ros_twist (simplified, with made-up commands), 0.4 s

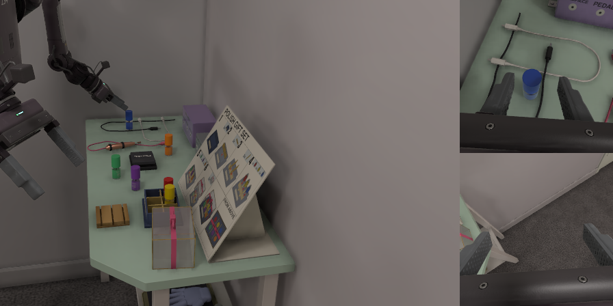R 407 -399 369, 67 -13 -73, -19 -98 0, 110. L 229 669 107, 68 35 -64, 45 -89 0, 52. Base. Camera 701 -1079 741, -2 91 -42, 100 5 6

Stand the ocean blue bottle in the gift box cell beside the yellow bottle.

right_twist: {linear: {x: 0.001, y: 0.000, z: 0.000}, angular: {x: 0.00, y: 0.00, z: 0.00}}
right_gripper: {position: 0.110}
left_twist: {linear: {x: -0.006, y: 0.016, z: -0.001}, angular: {x: 0.00, y: 0.00, z: 0.00}}
left_gripper: {position: 0.052}
cmd_vel: {linear: {x: 0.000, y: 0.000}, angular: {z: 0.000}}
